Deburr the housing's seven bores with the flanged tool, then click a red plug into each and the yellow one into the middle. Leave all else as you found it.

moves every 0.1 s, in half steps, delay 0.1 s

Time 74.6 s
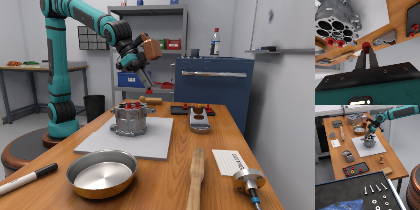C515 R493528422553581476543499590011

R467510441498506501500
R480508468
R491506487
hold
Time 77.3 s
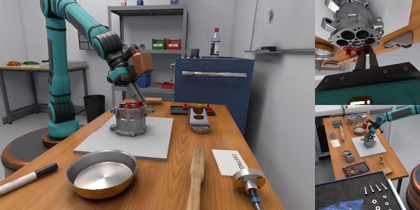C515 R487539412553581473546500589011

hold
hold
R499498503500500500510
R499498503500500500507
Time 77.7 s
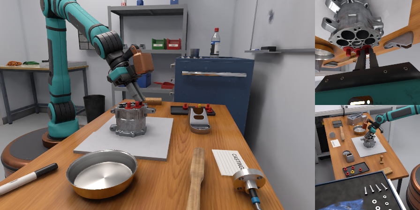C515 R487539412552581473546500589013

hold
hold
R498492501
R498486501
R499474503
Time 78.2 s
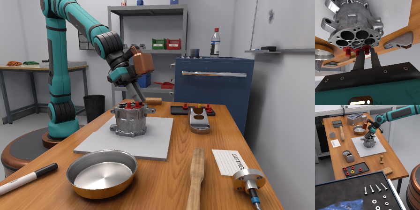C515 R487539412552581473546500589018

R500458504
R510448515500498500500
R525444530
R550452553500496500503
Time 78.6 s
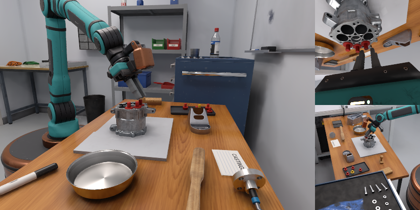C515 R488534413552581473546500589018

R574464579499494498500
R596478602499492498500
R609488616499490498500
R615492624499490498503
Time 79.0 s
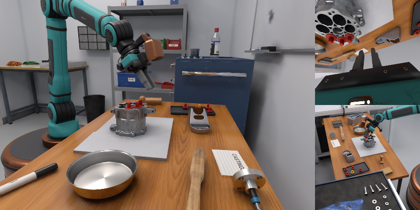C515 R498528423552581475543500590021

R619494628501490497500
R619498628501490497500
R618508625501490497500
R611524620501490497503
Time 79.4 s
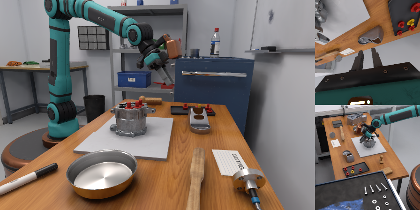C515 R517528442554581477539500592024

R607546614501490497500
R597570606499492498500
R590592597499492498500
R574598582
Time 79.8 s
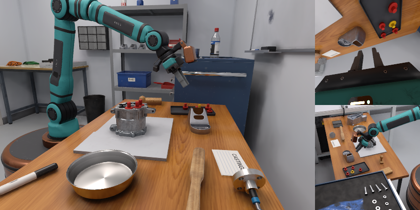C515 R534534460556581480534500594027

R559592566501494497500
R541572545
R524548528
R511526513
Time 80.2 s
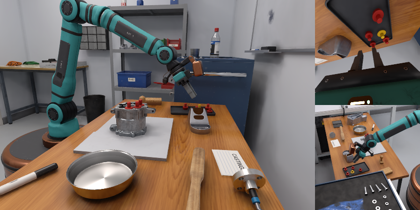C515 R545549472557580481531500595027

R502510508500498500500
hold
R499500503
hold
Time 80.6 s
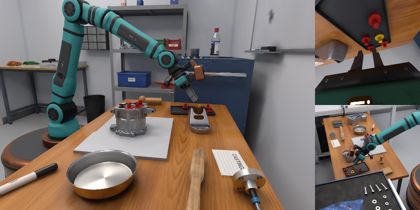C515 R547552474557580482530500595027

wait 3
R500504500
R504510499
R508524498
R511532496
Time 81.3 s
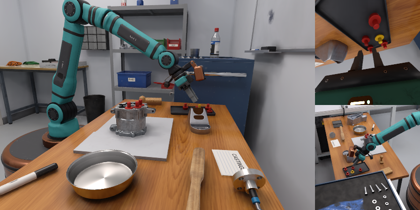C515 R547553473557580482530500595027

R510536497
R508532498
R504526499
R502518499500500500473
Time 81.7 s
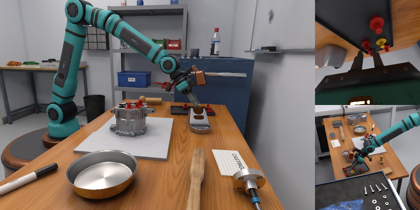C515 R549559473557580482530500595027

hold
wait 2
R500498500
R498486501
R497470499
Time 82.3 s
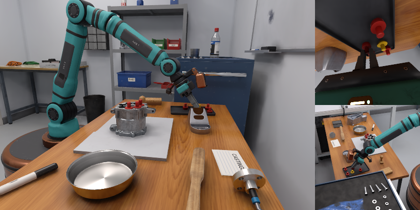C515 R549561473557580482530500595011

R489436493500502500500
R481404485
R467376475500504500500
R457358464500506500500
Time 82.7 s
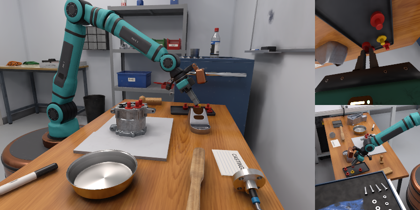C515 R548554472557580482531500595011

R442356452500506500500
R431366441500508500500
R415394428500510500500
R400424417500512500500
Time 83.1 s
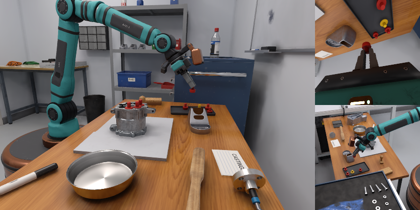C515 R540532465556580480534500594011

R387454404498514501500
R375476395498514501500
R370490389498516501500
R365496386500516500500
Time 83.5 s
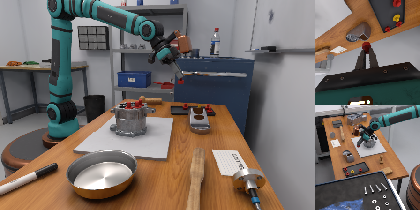C515 R526523452555580477539499592011

R364498386500516500500
R364498386498516501500
R365500385498516501500
R366500386498516501500
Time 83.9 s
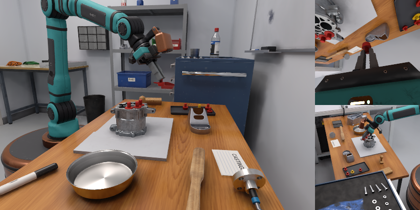C515 R505522434553580473546499589011

R372510391498516501500
R381520401498514501500
R403532419498512501500
R427538440
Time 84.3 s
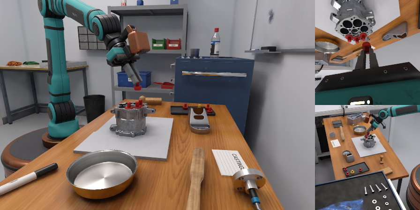C515 R482523414551580468554499584011

R454536464499506503500
R475528481
hold
hold
